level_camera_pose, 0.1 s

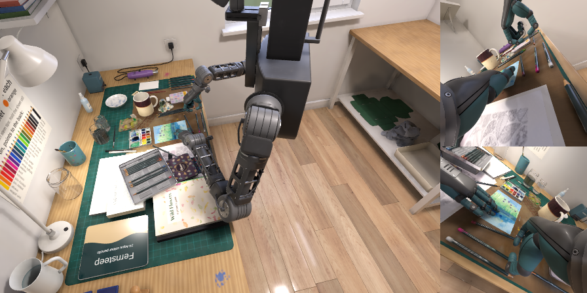R -186 877 1058, 12 99 2, -97 13 -19, 10, tips 17 27 106, 19 60 107, 6 44 72, -10 40 65. L -217 952 874, -15 97 21, 55 26 -80, 21, tips 55 -104 75, 24 -134 108, 5 -146 109, -15 -135 107. Base. Camera 1678, -3 75 67, 100 5 0
R453719514512599502403513481010t500500500i500500500m500500500r500500500 L446738468485597521555526420021t500500500i500500500m500500500r500500500 B500500500

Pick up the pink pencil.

R454723515515599502403515480007t501503500i500502501m500500502r500500502 L447741467489598517556520419006i500509507m500502502r500504503
